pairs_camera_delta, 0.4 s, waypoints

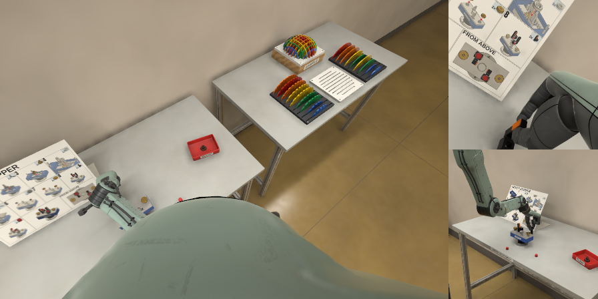R -498 189 969, -2 50 86, -54 -73 41, 1, tips 19 41 148, 22 69 150, 8 53 83, -13 49 74. Base. Camera 988, 0 -53 -85

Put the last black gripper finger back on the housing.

position x=+6 y=-39 z=-70 rotation rx=+1.3 ry=-0.8 rz=+0.2 grip=-1 thumb thumb_x=+1 thumb_y=+12 thumb_z=-4 index index_x=+2 index_y=-13 index_z=-5 middle middle_x=+0 middle_y=+0 middle_z=-5 ring ring_x=+0 ring_y=+1 ring_z=-4 | base forward=+0 left=+0 turn_left=+0.0
